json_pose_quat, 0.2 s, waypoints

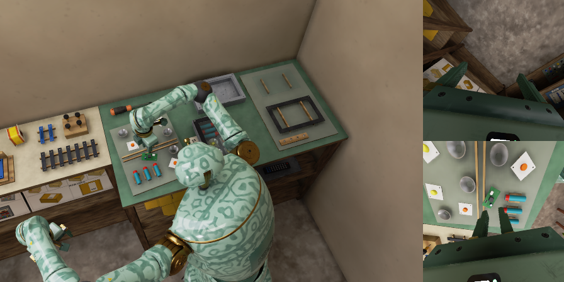R 522 -61 915, 2 0 -100, -97 23 -2, 23. L 525 440 880, 0 -1 -100, -1 100 -1, 110. Base. Camera -64 423 2138, 27 -46 -85, -82 -57 5
{"right": {"position": [0.522, -0.061, 0.915], "rotation": [0.008, -0.622, 0.783, -0.005], "gripper": 0.023}, "left": {"position": [0.525, 0.440, 0.880], "rotation": [0.002, 0.004, -1.000, 0.005], "gripper": 0.110}, "base": [0.000, 0.000, 0.000]}

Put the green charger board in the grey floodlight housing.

{"right": {"position": [0.525, -0.064, 0.897], "rotation": [0.006, -0.882, 0.471, -0.023]}, "left": {"position": [0.526, 0.441, 0.879], "rotation": [0.000, 0.000, -1.000, 0.000]}}
